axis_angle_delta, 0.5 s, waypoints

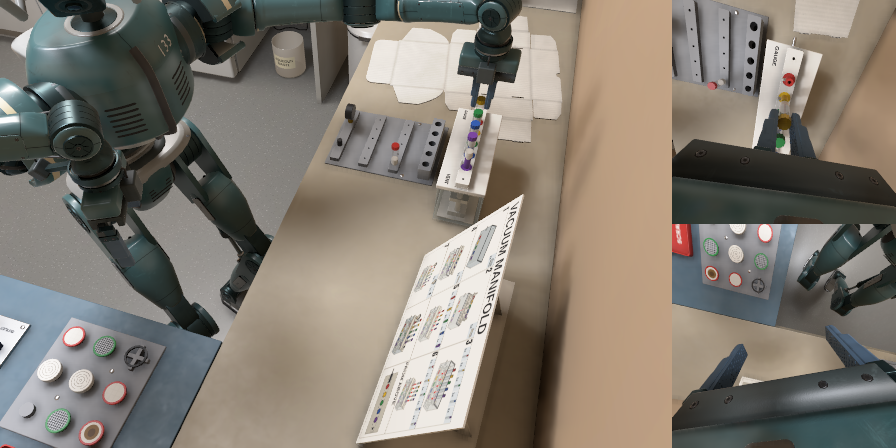R 300 -208 308, 0 -1 -100, -74 68 -1, 110. L 554 480 226, 1 1 -100, 94 35 1, 17. Base. Camera 908 -399 992, -41 46 -79, 78 62 -4

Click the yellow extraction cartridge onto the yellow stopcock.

right position: 0.0 0.0 0.0
left position: -0.2 0.2 -2.1; rotation: 0.00 0.97 0.25 0.3; gripper: 0.0
base: 0.0 0.0 0.0
